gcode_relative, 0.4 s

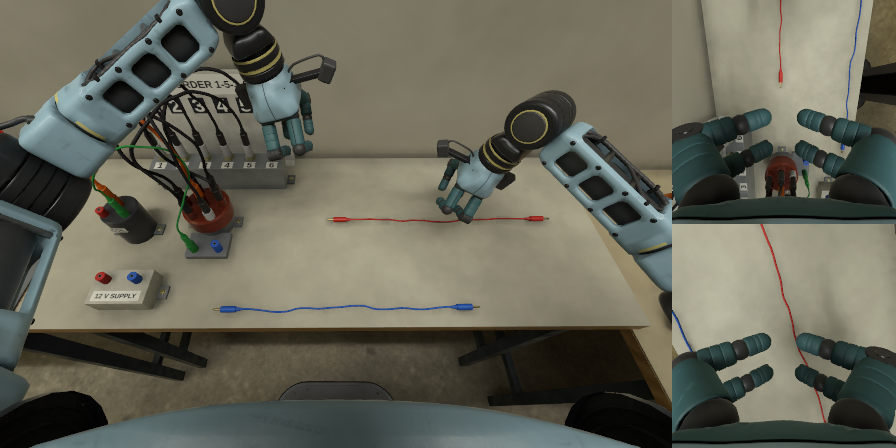R 482 -220 102, 9 27 -96, 95 -31 0, 21, tips 19 -19 109, 19 18 109, -19 19 109, -19 -19 109. L 494 57 236, 0 -26 -96, -100 0 0, 21, tips 19 19 109, 19 -19 109, -19 -19 109, -19 19 109. Base. Head 0 57. Camera 124 -1 572, 54 0 -84, 0 -100 0

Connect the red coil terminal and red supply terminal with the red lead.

T1 G91 G1 X8.4 Y-85.8 Z-20.4 A-6.0 B2.1 C6.9 S20.9
T2 G91 G1 X-2.4 Y-48.3 Z-78.8 A8.1 B-0.2 C0.6 S21.2
